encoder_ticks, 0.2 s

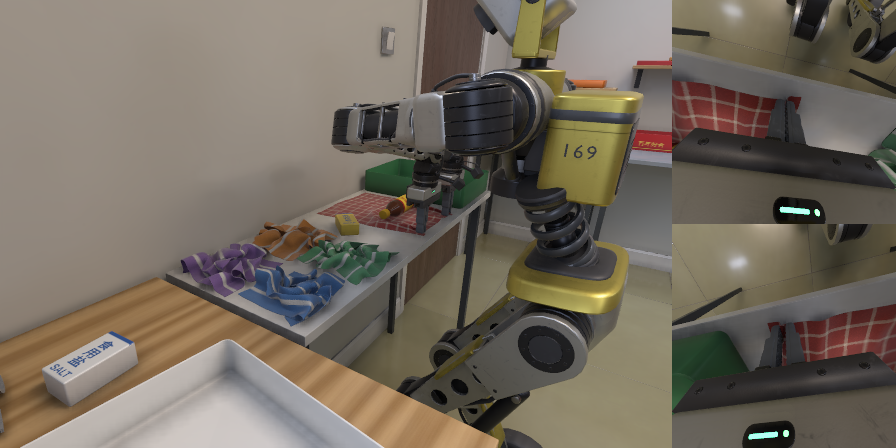R joints 94 82 -124 127 -109 66 -134, 295 -332 13, 1 0 -100, -4 100 0, 7. L joints 80 -16 -107 83 -98 75 -77, 291 -155 13, 0 0 -100, -4 100 0, 2. Torso joints 337. Base. Camera -150 805 413, 57 -75 -35, -79 -61 1
3122,2984,635,3492,812,2798,526,7,2962,1864,835,2990,934,2906,1177,2,337,0,0,2048

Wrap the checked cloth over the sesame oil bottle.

3118,2980,633,3489,812,2792,528,7,2958,1858,833,2981,933,2904,1174,0,336,0,0,2048
